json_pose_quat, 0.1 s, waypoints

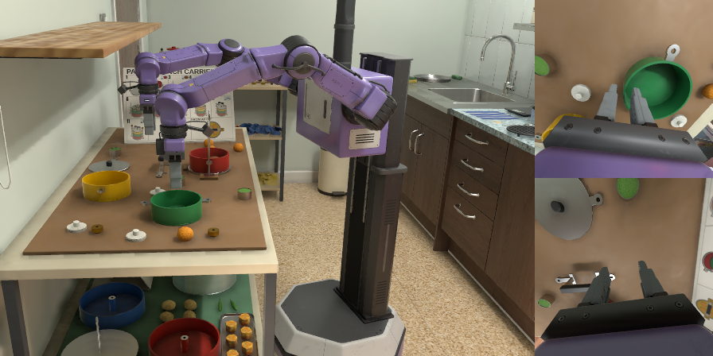R 630 -247 112, 0 0 -100, -26 -97 0, 50. L 632 212 80, 0 0 -100, 17 99 0, 26. Base. Camera 857 1475 536, -34 -88 -33, -94 35 2
{"right": {"position": [0.630, -0.247, 0.112], "rotation": [0.001, 0.992, -0.129, 0.001], "gripper": 0.050}, "left": {"position": [0.632, 0.212, 0.080], "rotation": [0.000, -0.085, -0.996, -0.001], "gripper": 0.026}, "base": [0.000, 0.000, 0.000]}

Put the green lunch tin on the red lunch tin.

{"right": {"rotation": [-0.001, 0.991, -0.131, 0.000]}, "left": {"position": [0.632, 0.212, 0.060], "rotation": [0.000, -0.089, -0.996, 0.001]}}
